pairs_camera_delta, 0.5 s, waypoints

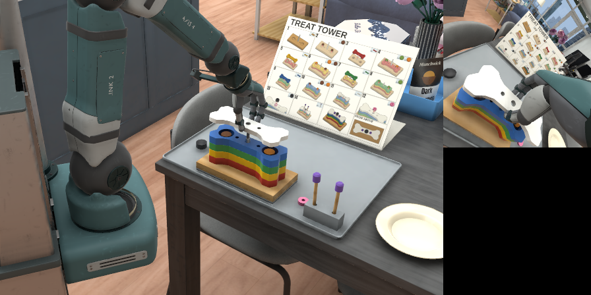R 67 -63 1339, 3 86 51, 64 -41 65, 37, tips 15 20 124, 24 71 126, 6 72 125. Base. Camera 834, 2 -84 -54

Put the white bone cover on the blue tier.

position x=+1 y=+7 z=+6 rotation rx=-0.2 ry=-0.9 rz=-0.4 grip=-15 thumb thumb_x=+1 thumb_y=+18 thumb_z=-4 index index_x=-1 index_y=-11 index_z=-2 middle middle_x=+0 middle_y=-9 middle_z=-2 | base forward=+0 left=+0 turn_left=+0.0
